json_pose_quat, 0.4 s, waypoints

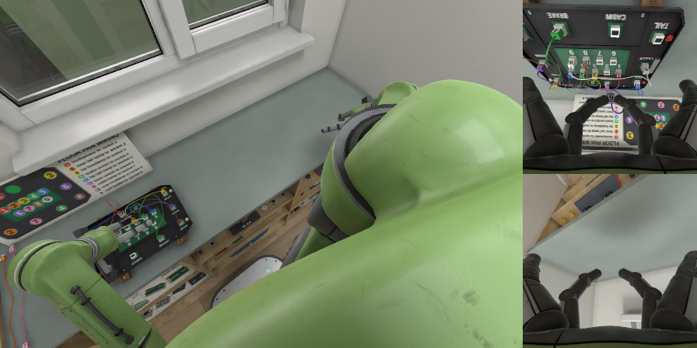R 322 -621 147, 44 -24 -87, 48 88 0, 126, tips 18 -98 131, 18 104 128, -18 21 146, -18 -22 147. L 442 212 124, 47 -2 -88, 2 100 -2, 126, tips 18 98 131, 18 -104 128, -18 -8 145, -18 14 146. Base. Camera 83 -41 729, 39 -29 -87, -60 -80 0
{"right": {"position": [0.322, -0.621, 0.147], "rotation": [0.250, 0.242, 0.936, -0.063], "gripper": 0.126, "thumb": [0.018, -0.098, 0.131], "index": [0.018, 0.104, 0.128], "middle": [-0.018, 0.021, 0.146], "ring": [-0.018, -0.022, 0.147]}, "left": {"position": [0.442, 0.212, 0.124], "rotation": [0.241, 0.009, 0.970, -0.010], "gripper": 0.126, "thumb": [0.018, 0.098, 0.131], "index": [0.018, -0.104, 0.128], "middle": [-0.018, -0.008, 0.145], "ring": [-0.018, 0.014, 0.146]}, "base": [0.000, 0.000, 0.000]}

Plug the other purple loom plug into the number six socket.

{"right": {"position": [0.323, -0.621, 0.147], "middle": [-0.018, 0.021, 0.147]}, "left": {"position": [0.441, 0.216, 0.118], "rotation": [0.243, 0.010, 0.970, -0.001], "middle": [-0.018, 0.006, 0.137], "ring": [-0.018, 0.000, 0.141]}}
